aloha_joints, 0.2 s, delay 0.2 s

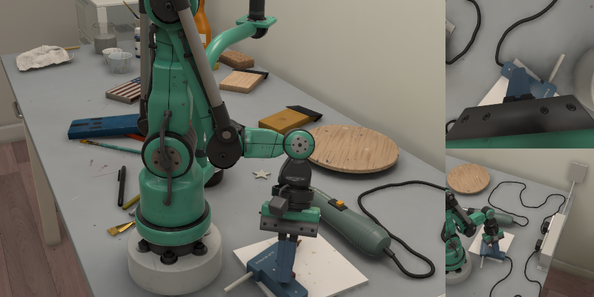R joints -20 3 162 -23 94 -80, 177 -10 50, 7 -39 -92, -99 -17 0, 0. Camera 314 -554 534, -35 82 -46, 92 39 1
[-0.357, 0.061, 2.822, -0.407, 1.643, -1.399, 0.00]

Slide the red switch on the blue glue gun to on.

[-0.359, -0.058, 2.702, -0.400, 1.643, -1.397, 0.00]
